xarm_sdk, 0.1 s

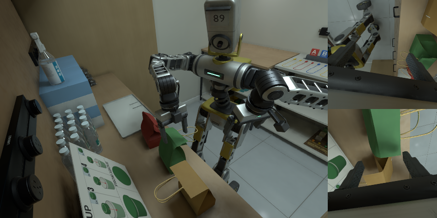R 497 102 1109, 3 17 -98, -99 17 0, 84. L 343 283 1154, -15 -27 -95, 88 -47 0, 110. Base. Camera 818 458 1574, -50 -64 -57, -74 66 -9
right.set_servo_cartesian([497.2, 102.0, 1108.7, -180.0, 10.0, -99.9])
right.set_gripper_position(648)
left.set_servo_cartesian([343.4, 283.1, 1153.6, 179.9, 18.0, 61.7])
left.set_gripper_position(850)
base.move(0.0, 0.0, 0.0)

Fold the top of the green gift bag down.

right.set_servo_cartesian([504.7, 97.2, 1083.7, -180.0, 10.0, -103.9])
left.set_servo_cartesian([343.8, 283.0, 1153.5, 179.9, 18.0, 61.7])
